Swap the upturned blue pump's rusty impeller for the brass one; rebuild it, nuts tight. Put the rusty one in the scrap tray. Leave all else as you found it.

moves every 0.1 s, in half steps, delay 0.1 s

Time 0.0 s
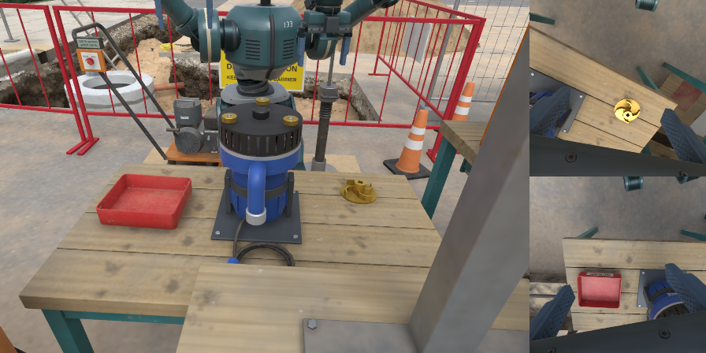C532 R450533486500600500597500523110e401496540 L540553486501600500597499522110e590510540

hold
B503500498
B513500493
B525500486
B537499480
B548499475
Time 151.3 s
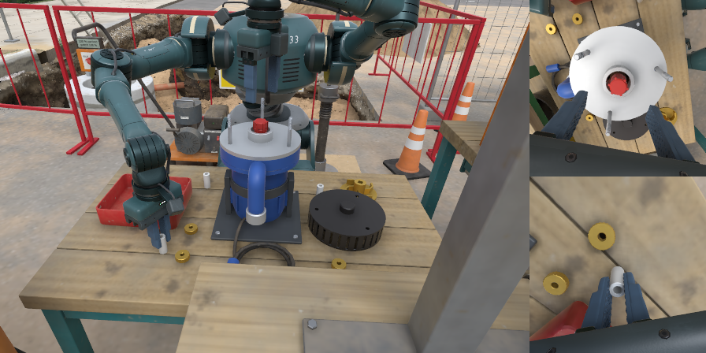C532 R448625385500600500447500415015e412552448 L500554419500600500553500585072e569516445

L500562500
L502580500
L502578500
R500496500 L500564500
R500486500 L498542502
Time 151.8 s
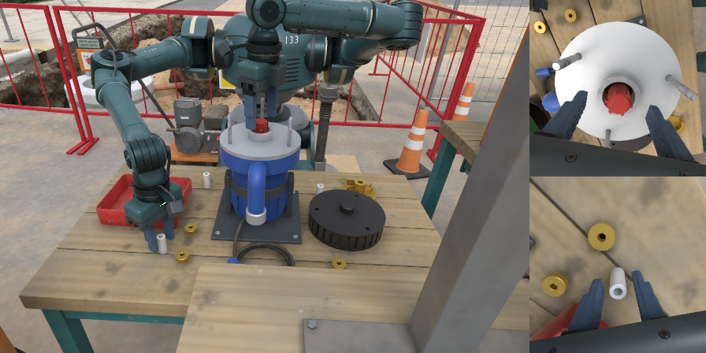C532 R448626385500600500447500415034e412552448 L500572419500600500553500585072e572525442

R500474500 L500526502500500500460
R500454500 L500512500498500500460
R500442500 L500506500500500500460
R500446500 L500502500500500500460
R500466500 L500500500500500500490
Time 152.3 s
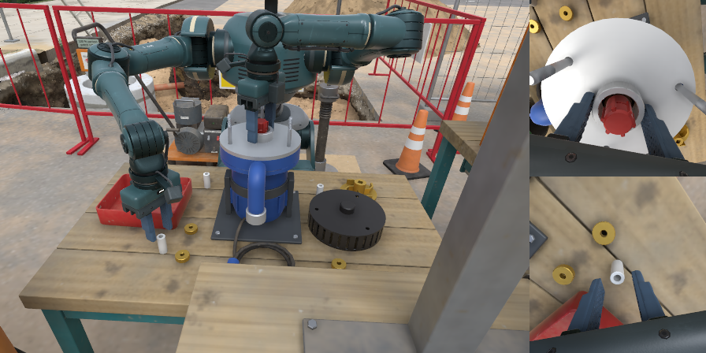C532 R448615385500600500447500415034e410547449 L500577420500600500553500585056e572526441

R500484500 L500500500500500500490
L500500500500500500490
hold
hold
L500490500
L500474500
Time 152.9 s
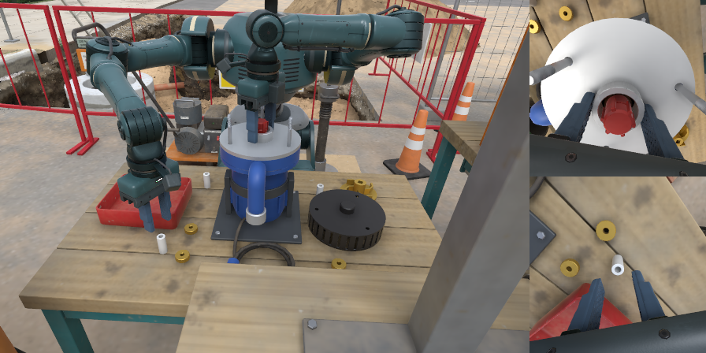C532 R448612385500600500447500415034e410546449 L500577420500600500553500585056e572526441

L500450500
L500432500e494464514
L500418498
L498416500
L498432500
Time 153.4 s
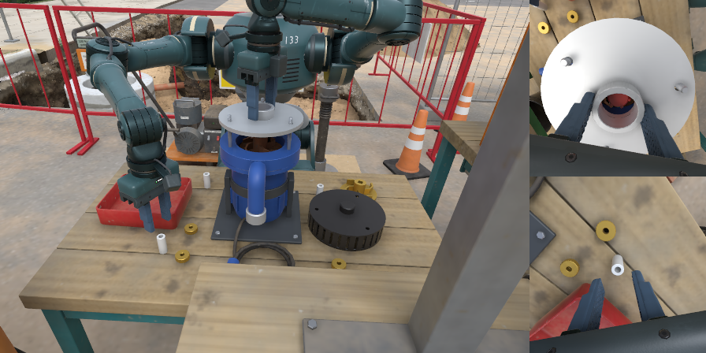C532 R448612385500600500447500415034e410546449 L500559419500600500553500585056e570518444

L500454500
L500478500
L500492500
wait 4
L500496502
hold
hold
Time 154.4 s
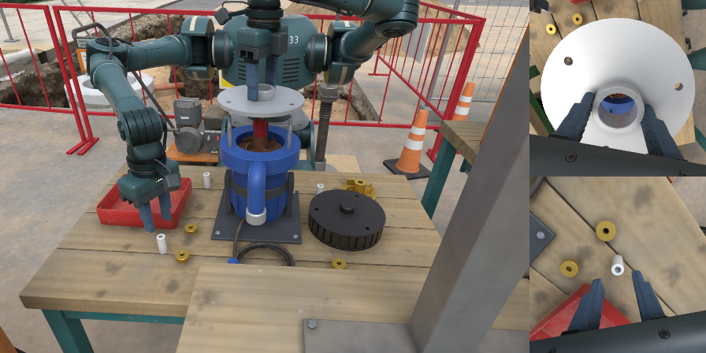C532 R448612385500600500447500415034e410546449 L500554420500600500553500585056e568516445

hold
R504486504500512500511e502484500 L516494492
R512468508500526500500 L535492481
R524440515500548500500 L565494466
R531418521500568500500 L589496451
R537398523500584500500 L610498441
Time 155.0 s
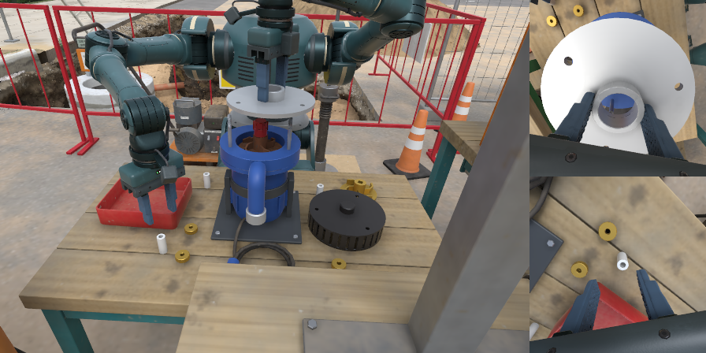C532 R450605387500600500432500427045e410541449 L507553415500600500553500585056e574517446

R541390527500592500500 L616498437
R541388527500594500500 L616504439e558514514
R541390527500594500500 L610514441e550516513
R545392531500596500500 L606536441e546526509
R551398535500598500500 L598558447
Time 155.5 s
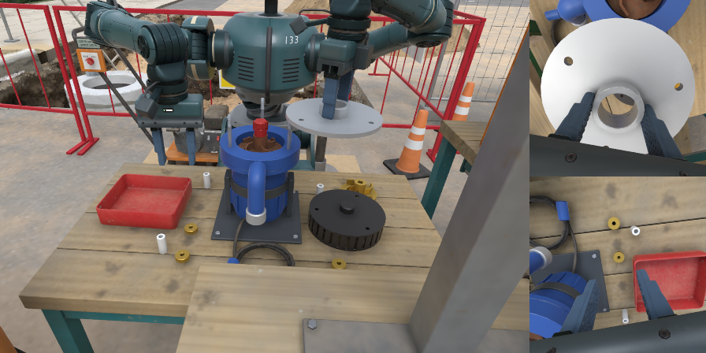C532 R461576394500600500400500501045e414526452 L537555399500600500553500585056e590522448

R563414542500602500500e538438517 L587578452
R575434552500604500500e544440517 L575590458
R588458561500602500500 L571598460
R594478565500598500500 L569600462
R592488565500590498500 L569600464498500500500
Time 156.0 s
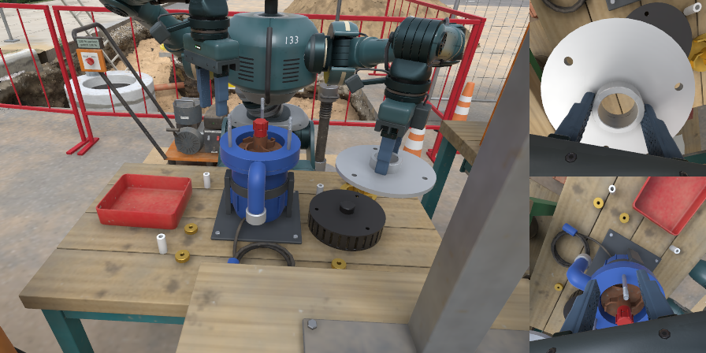C532 R480555407500600500441500581045e424510456 L561577386500600501553500585056e600534449

R584492558500582498500 L569600464
R561498542500560500500 L569598462
R537500527500536500500 L565600462
R516500512500518498500 L551606471
R504498504 L535608481
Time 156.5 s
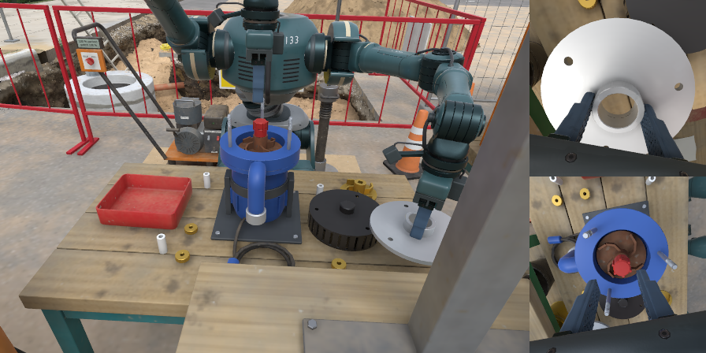C532 R499554420500600500502500600045e436501460 L581608375499600500553500585056e601551447

L516594490
L502572496
L496542500
L496522500
L498508500
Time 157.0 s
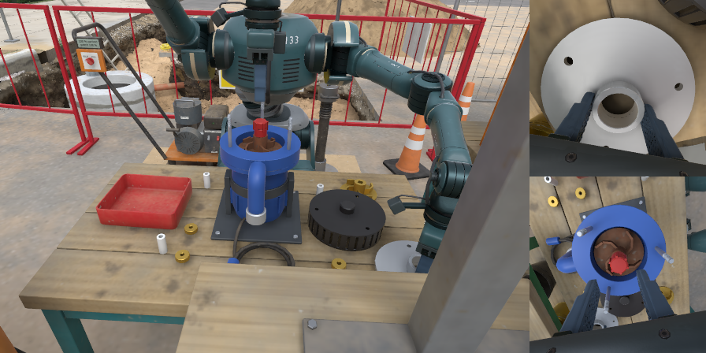C532 R499554420500600500503500600045e435502460 L584628373499600500553500585056e598559446

hold
hold
L500506500500500500500
R500502500 L500510500500500500516
R500512500 L500506500
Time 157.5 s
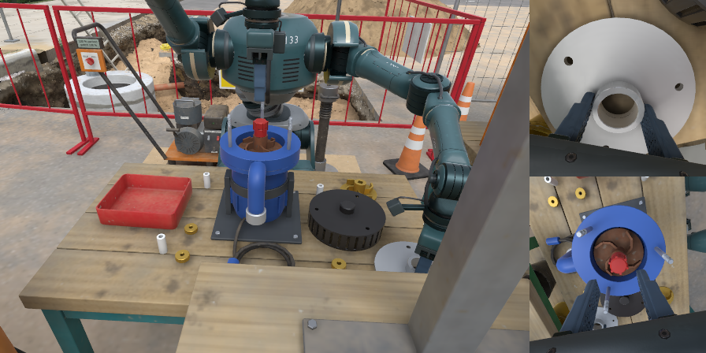C532 R499554420500600500503500600045e435502460 L584629373500600500553500585061e597560445

R502526500 L498500500
R502546500
R502562500
R502560500
R502546502 L500496500
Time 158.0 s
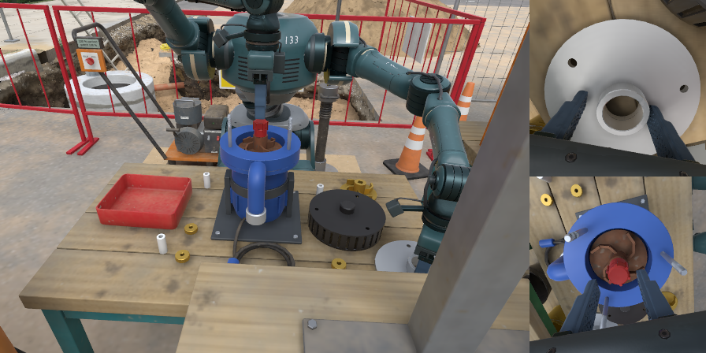C532 R499565420500600500503500600045e435504457 L584629373500600500553500585072e597560445

R500530502 L500482500500496500500
R500520500500500500460 L500466504500490500476
R500512500500500500460 L495446520500482500500e532460517
R500506500500500500460 L493434540500476500500e551456529
L486444572500472500500e569460548
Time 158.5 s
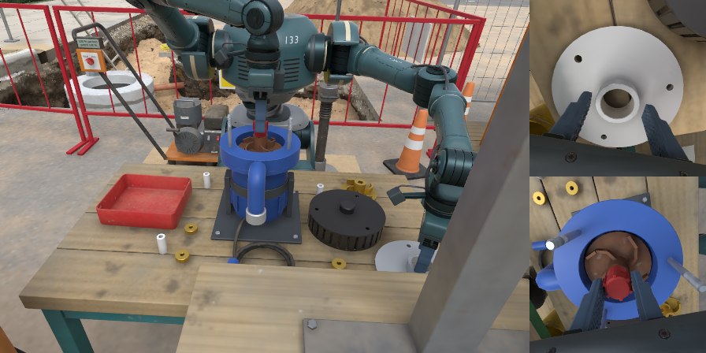C532 R500571420500600500503500600030e434507456 L584620376500600500544500590058e601555447

R500500500 L481466596500470500500
L477482611502468502500
R500500500500496500500 L475492619502468502500
R500500500500460500500 L474498623502468500500
R500500500502414500500 L474500623502468500500
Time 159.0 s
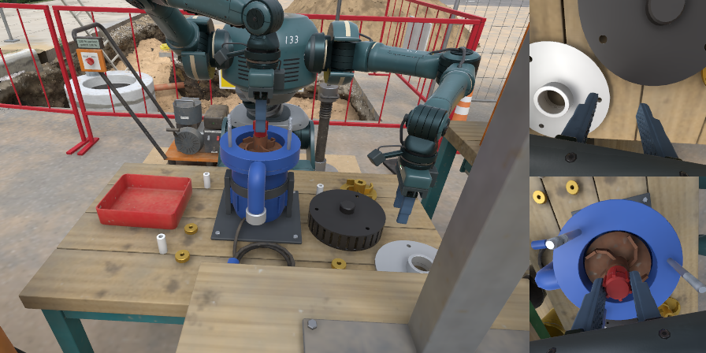C532 R500571420500600500491500600030e434508455 L578613407500600499514501599048e623548467

R500500500502388500500e492522486 L474502623502468500500
R500500500502382500500 L474502625502466502500
R500500500502382502500 L477502619502468502500
R500500500502380502500 L479502609502470500500
R502500500502382502500 L484504582502478500500
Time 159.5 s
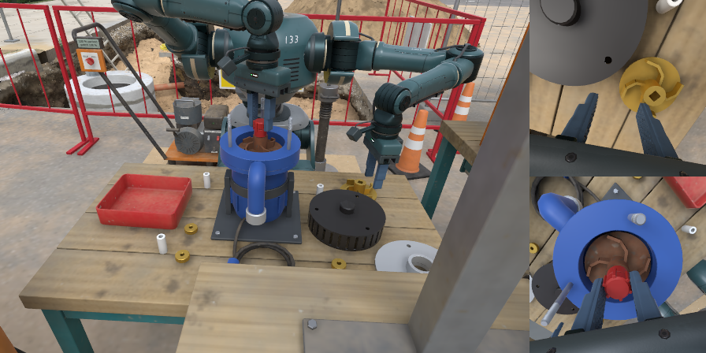C532 R500571420500600500413500549030e432513452 L572613436500600499487501599048e631550480

R502500500502382500500 L489510552502486500500
R502500500502380500500 L495510526502492500500
R502500500502382502500
R502500500502380502500 L500502500
R504502500502380500500e502518492
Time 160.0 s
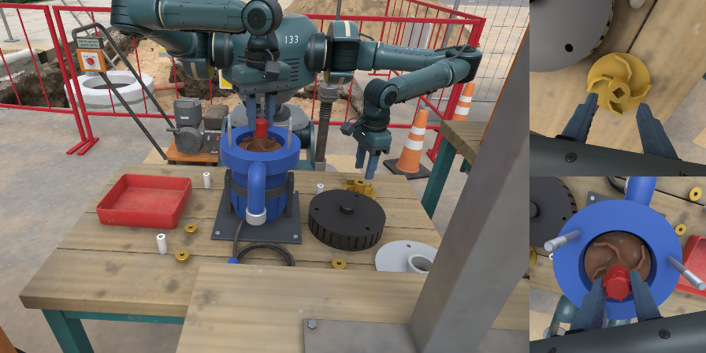C532 R499571420500600500423500436030e430522448 L570615446500600500477500597048e633551485

R504502502500380500500
R504502502502380500500 L500500500
R504502502502380500500
R504502502502380500500
R504502502502382500500
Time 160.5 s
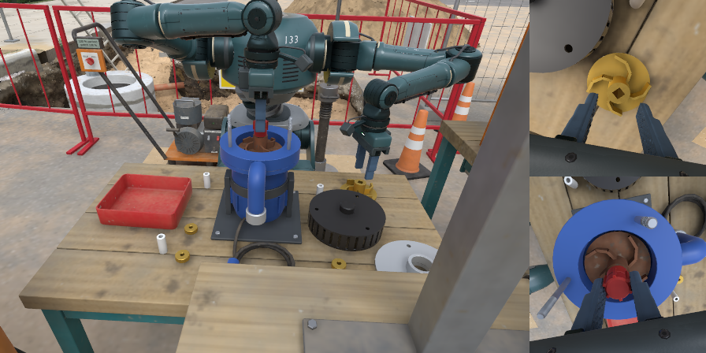C532 R499571420500600500512500401030e430526446 L570615446500600500478500597048e633551485

R504502502502380500500
R504502502502380500500
R504502502502382502500e506512496
R504502504502380502500 Le498492500
R504502504502380502500
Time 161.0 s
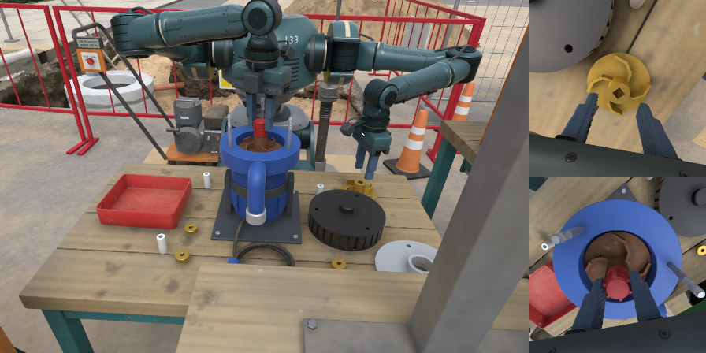C532 R499571420501600500597499476030e430532444 L570615446500600500478500597048e633550485

R504502504502380502500e504496500
R504502504502380502500
R504502504500380502500e504502498
R504502504500384502500
R504502504500420502500
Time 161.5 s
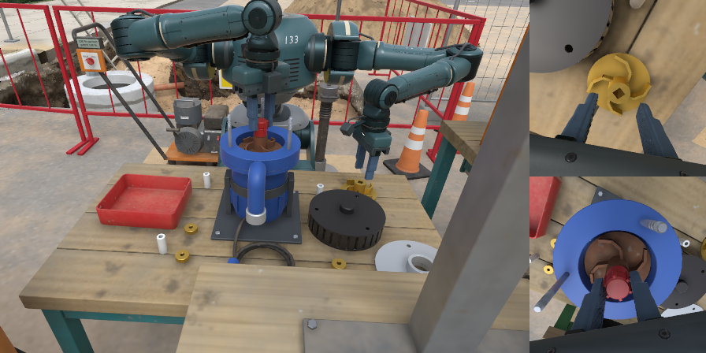C532 R499571420501600500565500576030e430533444 L570615446500600500478500597048e633550485

R504502504500468502500
hold
hold
R502502502500550502510
R500502500500600502500
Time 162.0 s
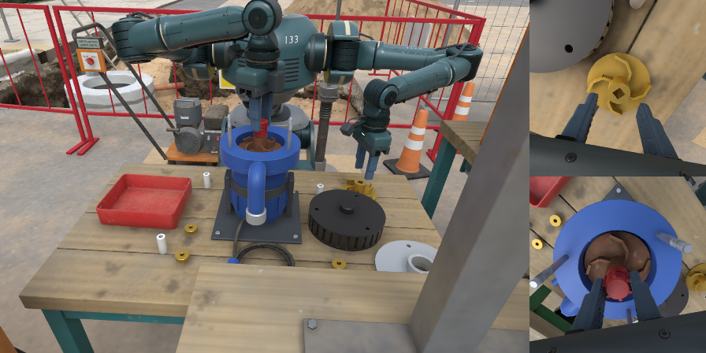C532 R500571420501600500565500576035e430533444 L570615446500600500478500597048e633550485

R498500498500620502500e498480506
R498498498500620500500
R500500500500620500500
R500500500498620500500
R500500500500620500500e500478508
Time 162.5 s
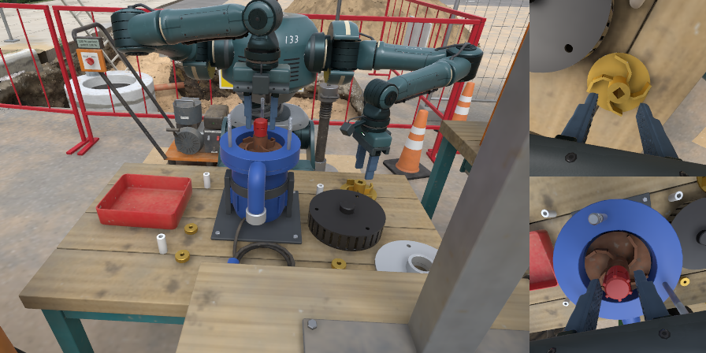C532 R499571420500600500597500475040e430529445 L570615446500600500478500597048e633550485

R500500500500620500500
R502500500500620500500
R502500500500620500500
R500500500500620500500
R500498500498620500500e502472510
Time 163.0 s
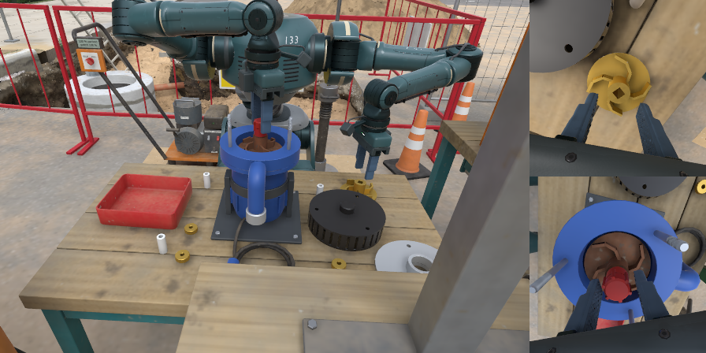C532 R500571420500600501531500405040e430525447 L570615446500600500478500597048e633550485

R500500502498620500500
R500500502500622500500
R498500500500622500500
R500500500500618500500e506472514
R500500500500620500500
